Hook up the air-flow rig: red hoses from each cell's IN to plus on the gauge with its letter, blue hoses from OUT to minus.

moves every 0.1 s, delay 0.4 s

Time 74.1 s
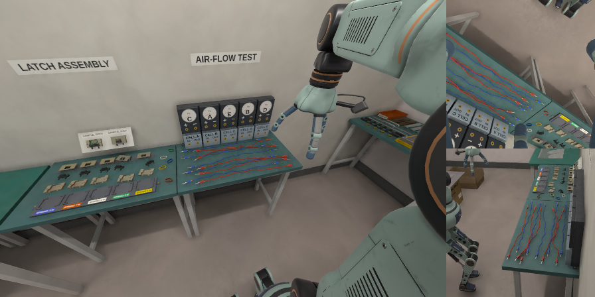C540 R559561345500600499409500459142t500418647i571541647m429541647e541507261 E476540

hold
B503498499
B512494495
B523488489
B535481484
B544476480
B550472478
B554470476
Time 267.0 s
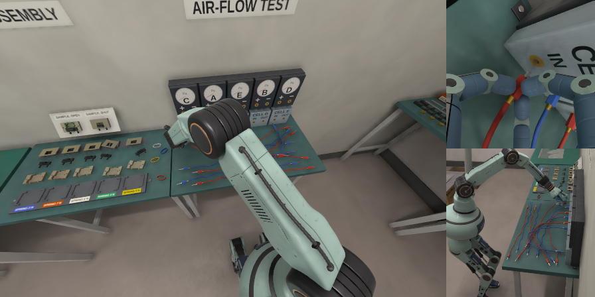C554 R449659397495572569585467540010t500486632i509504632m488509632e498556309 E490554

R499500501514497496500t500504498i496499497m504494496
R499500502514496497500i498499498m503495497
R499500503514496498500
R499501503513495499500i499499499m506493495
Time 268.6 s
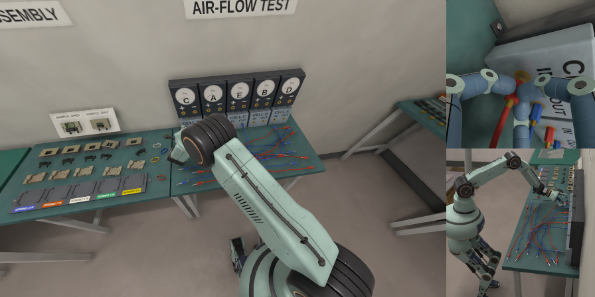C554 R448659402495540592576442529007t500486632i504502628m487508632e492566310 E490554

hold
R500500501
Rt500507495i498499499m509492492
R500500502t500503498i499500500m504496497
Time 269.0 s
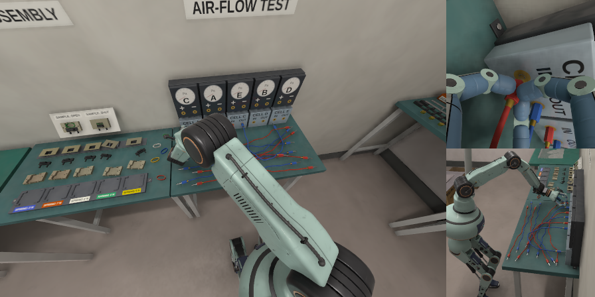C554 R448659401495540592576443529007t500486633i504502628m487509633e492566309 E490554

R500500503t500499500i501500500m499500500
R501500502502499500500t500497500i502501500m498501500
R502501499504498499500t500495500i505502500m496502500
R503503491504496499500t500494500i509505502m495503500
R504503485504495499500t500495500i510506503m496502500
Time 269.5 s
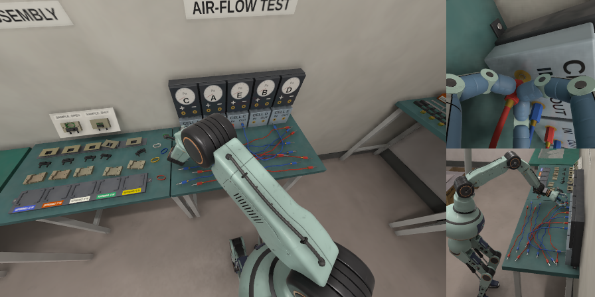C554 R448659402495540592577443529007t500486632i504502628m487509633e492566310 E490554

R503502488502496500500t500499500i508505504m499500500
R501501494501498500500i505503503m501499500
Ri503502502
Rt500504500i499500501m502499500
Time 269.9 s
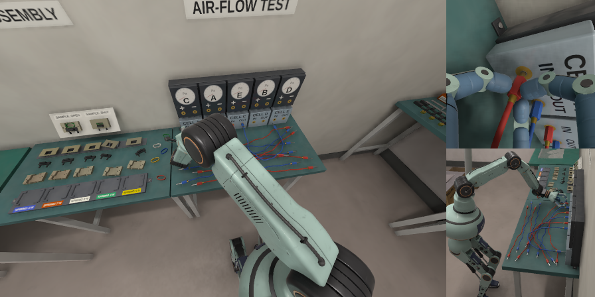C554 R449659399492535593575440529018t500480633i510505628m483511632e492566310 E490554

Rt500506500i497498501m504497500
hold
Rt500504500i496498500m504497500
Rt500504500i495498500m504497500
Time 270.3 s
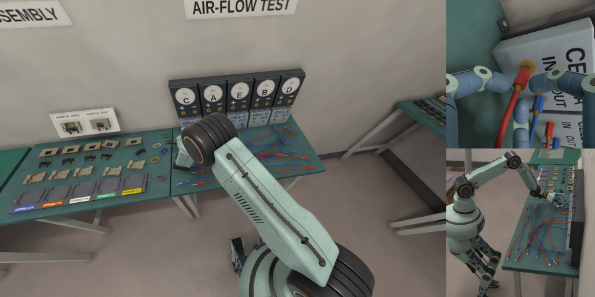C554 R449660397489534593574440530023t500480632i516509632m483510632e493565309 E490554

Rt500504500i495498500m504498500
Rt500504500i496497500m504498500
Rt500504500i496497500m505498500
Rt500499500i496497500m505497500
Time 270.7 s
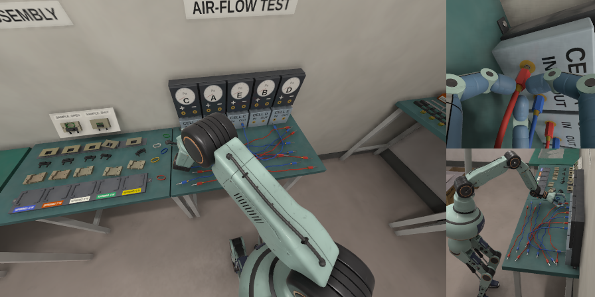C554 R449660397489534593574440530013t500486632i512507633m487508633e492565309 E490554

Rt500499500i495497500m501499500
Ri495497500m500500499
Rt500502499i498499499m503498498
Rt500505497i495498496m508496495
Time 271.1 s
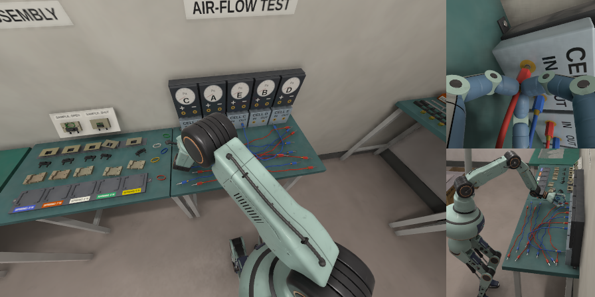C554 R449660397489534593574440530005t500490633i507504633m490506633e492565309 E490554

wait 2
Rt500505497i495497496
R501501501i494497495m508495494
R500501503t500506496m509495494
R500501506i493496494m510495493
R499500509t500507496i492496494m511494493
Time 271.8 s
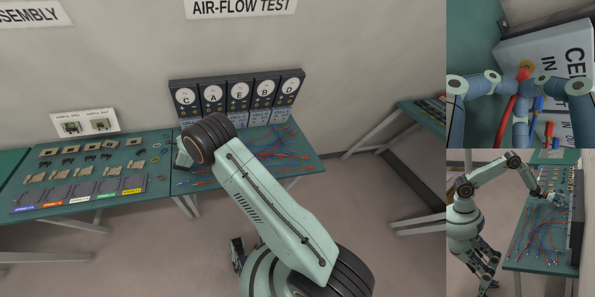C554 R449660397489534593574440530003t500489633i505503633m490505633e492565309 E490554

R498500512t500507495m511494492
R498500515t500508495i491495494m512493492
R498500518t500509495i491495494m513493492
R497501520t500510495i490495494m514493491
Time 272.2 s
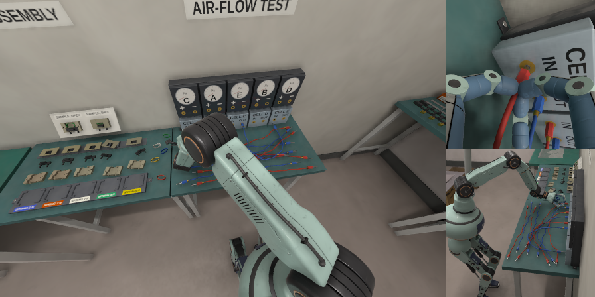C554 R449660398489534593574440530003t500488633i505502631m490505633e492566310 E490554

R497502522
R498501516t500511494i489494493m515492490
hold
Rt500512493i488493491m516491489
